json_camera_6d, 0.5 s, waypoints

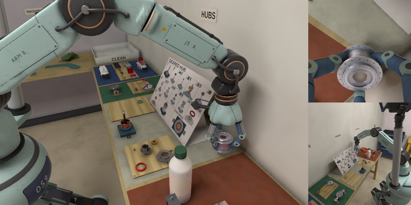R 217 123 630, 11 86 49, 87 -32 36, 38, tips 0 -27 146, 23 14 146, -23 13 147. Base. Camera 490, -6 -87 -48
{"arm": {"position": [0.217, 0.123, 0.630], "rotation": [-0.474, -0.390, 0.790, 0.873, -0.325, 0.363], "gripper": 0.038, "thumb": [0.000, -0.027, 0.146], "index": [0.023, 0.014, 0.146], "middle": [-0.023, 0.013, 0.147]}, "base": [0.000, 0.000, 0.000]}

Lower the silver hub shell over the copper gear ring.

{"arm": {"position": [0.072, 0.018, 0.605], "rotation": [-0.473, -0.391, 0.789, 0.874, -0.323, 0.364], "gripper": 0.023, "thumb": [0.000, -0.017, 0.142], "index": [0.010, 0.006, 0.140], "middle": [-0.009, 0.005, 0.140]}, "base": [0.000, 0.000, 0.000]}
